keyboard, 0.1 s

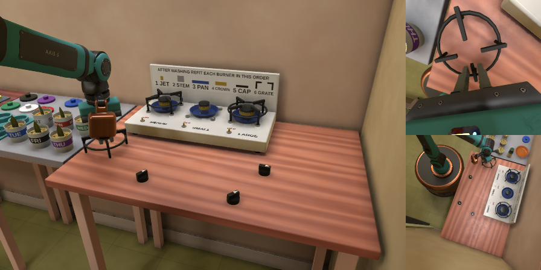R -306 467 844, 0 100 -1, 92 0 40, 20. Camera 522, -1 48 88, 100 2 0

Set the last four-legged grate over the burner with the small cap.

> x20
